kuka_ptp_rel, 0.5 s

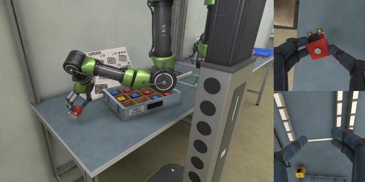R joints 65 -7 121 36 -94 124, 285 -513 152, 0 0 -100, -100 0 0, 44, tips 0 -31 146, 12 30 147, -12 30 147. L joints 46 -12 117 30 -112 50, 352 428 101, 26 26 -93, 7 -96 -25, 34, tips 0 24 145, 12 -28 146, -12 -26 146. Torso joints 722. Base. Camera -367 733 512, 66 -63 -41, -69 -73 1

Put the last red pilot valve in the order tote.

R: PTP_REL {A1 0.34, A2 0.06, A3 -0.12, A4 0.22, A5 -0.13, A6 -0.23}
R: GRIP(43.2)
L: PTP_REL {A1 -6.54, A2 5.68, A3 -3.89, A4 -25.62, A5 0.22, A6 -41.08}
L: GRIP(18.5)
L: SET_thumb({thumb_x 0.0, thumb_y -1.0, thumb_z -0.5})
L: SET_index({index_x 0.0, index_y 1.0, index_z -0.5})
L: SET_middle({middle_x 0.0, middle_y 1.1, middle_z -0.5})
